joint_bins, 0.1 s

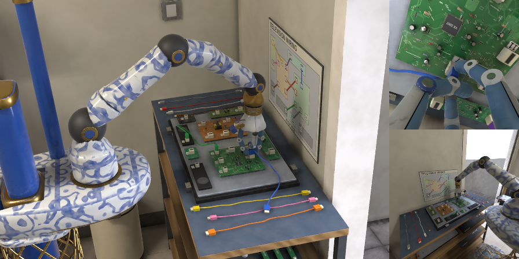R joints -5 50 7 80 -7 54 -73, 590 87 60, -6 -1 -100, 6 100 -1, 15, tips 0 18 124, 14 1 148, -15 2 149. Torso joints 589. Base. Camera 119 -1454 1053, 15 86 -49, 98 -21 -6

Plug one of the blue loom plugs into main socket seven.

128 127 128 130 127 125 127 0 128 128 128 128 128 128 128 128 128 128 128 128 128
